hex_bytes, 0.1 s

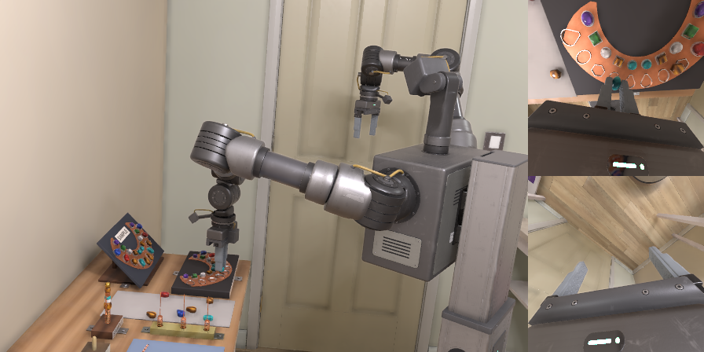R 387 285 1952, 0 100 0, -62 0 -78, 110. L -81 615 1439, 0 100 0, 34 0 94, 14. Base. Camera 670, 2 23 97, 100 -7 0

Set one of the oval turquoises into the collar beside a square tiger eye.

8008008008008008000007FA7FB81F8057FD80BFFF800800800
